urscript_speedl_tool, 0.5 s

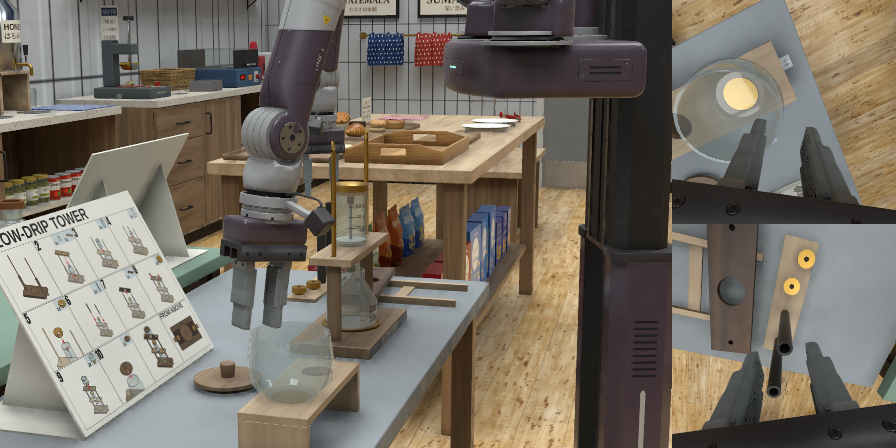R -33 320 2161, 1 100 -2, -99 0 -11, 42. L -99 345 1259, -11 99 -8, -79 -14 -60, 34. Base. Camera 527, 0 18 98, 100 1 0

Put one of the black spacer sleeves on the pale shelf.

speedl(in_tool([-0.003, 0.000, 0.023, 0.00, -0.01, 0.02]), a=5) # right
rq_move(142) # right
speedl(in_tool([0.000, 0.000, 0.000, 0.00, 0.00, 0.00]), a=5) # left
rq_move(162) # left
set_base([0.000, 0.000, 0.000])
